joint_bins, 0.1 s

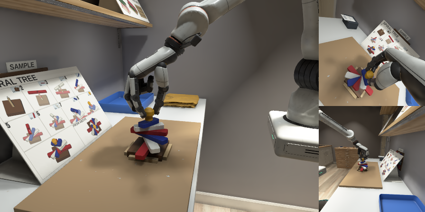R joints -32 10 112 -18 26 10, 569 324 161, -1 0 -100, 91 42 -1, 20, tips 13 44 177, 41 82 179, 16 89 177, -14 59 87, -31 57 79. Torso joints 522. Base. Camera 310 901 354, 35 -90 -28, -93 -36 0

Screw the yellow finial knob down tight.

128 128 128 128 128 128 12 129 128 128 127 129 128 126 127 128 128 128 128 128 128 128 128 128 128 128
